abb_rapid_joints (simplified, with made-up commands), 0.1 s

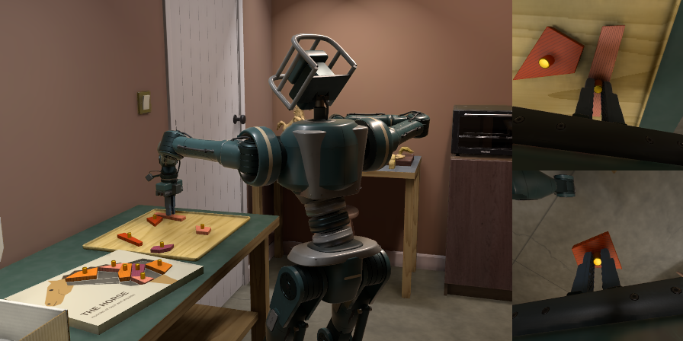R joints 110 73 -100 137 101 -93 144, 303 -264 159, -1 -1 -100, 99 16 -1, 12. L joints 95 33 -120 56 -71 71 51, 597 312 32, 0 1 -100, 54 -84 -1, 12. Torso joints 422. Base. Camera -1455 997 616, 87 -45 -20, -46 -89 -2
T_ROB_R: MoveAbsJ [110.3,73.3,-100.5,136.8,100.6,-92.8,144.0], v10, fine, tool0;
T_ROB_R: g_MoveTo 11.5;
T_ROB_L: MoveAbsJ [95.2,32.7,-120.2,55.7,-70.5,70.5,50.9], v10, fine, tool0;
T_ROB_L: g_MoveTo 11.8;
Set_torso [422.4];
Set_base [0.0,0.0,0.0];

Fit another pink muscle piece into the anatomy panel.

T_ROB_R: MoveAbsJ [110.3,73.4,-100.4,136.9,100.7,-92.8,144.0], v10, fine, tool0;
T_ROB_R: g_MoveTo 0.0;
T_ROB_L: MoveAbsJ [97.5,33.3,-119.9,57.2,-70.5,72.4,51.5], v100, fine, tool0;
T_ROB_L: g_MoveTo 0.4;
Set_base [-0.1,0.0,0.0];
